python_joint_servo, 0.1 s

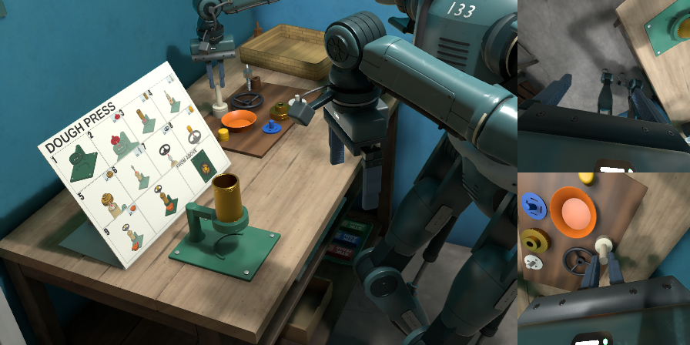R joints 63 76 -68 80 -96 85 103, 436 -528 107, 0 -1 -100, 99 -16 0, 15. L joints 99 57 -81 120 -77 102 -116, 376 225 276, 0 0 -100, 0 -100 0, 110. Torso joints 388. Base. Camera 660 873 767, -18 -81 -56, -96 27 -8
right.servo_j([1.102, 1.319, -1.194, 1.398, -1.680, 1.478, 1.792])
right.gripper.move(0.015)
left.servo_j([1.731, 1.001, -1.406, 2.087, -1.344, 1.786, -2.024])
left.gripper.move(0.110)
torso.move(0.388)
base.move(0.000, 0.000, 0.000)

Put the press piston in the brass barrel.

right.servo_j([1.109, 1.321, -1.190, 1.402, -1.680, 1.490, 1.793])
right.gripper.move(0.000)
